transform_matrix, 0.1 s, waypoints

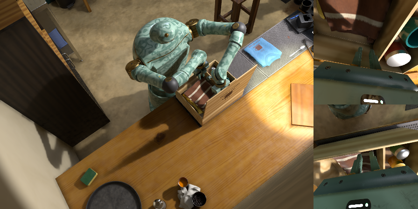R 337 104 117, 8 1 -100, -1 100 1, 22. L 541 104 117, 24 0 -97, 0 100 0, 22. Base. Camera 1048 -522 1650, -43 16 -89, 59 79 -15
right matrix: -0.997 -0.006 0.083 0.337 -0.005 1.000 0.010 0.104 -0.083 0.010 -0.997 0.117; gripper: 0.022
left matrix: -0.972 0.004 0.237 0.541 0.004 1.000 0.000 0.104 -0.237 0.000 -0.972 0.117; gripper: 0.022
base: 0.000 0.000 0.000

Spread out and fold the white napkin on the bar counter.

right matrix: -0.997 -0.005 0.081 0.337 -0.005 1.000 0.009 0.104 -0.081 0.009 -0.997 0.120
left matrix: -0.975 0.001 0.223 0.540 0.001 1.000 0.000 0.105 -0.223 0.001 -0.975 0.119
base: 0.000 0.000 -0.001
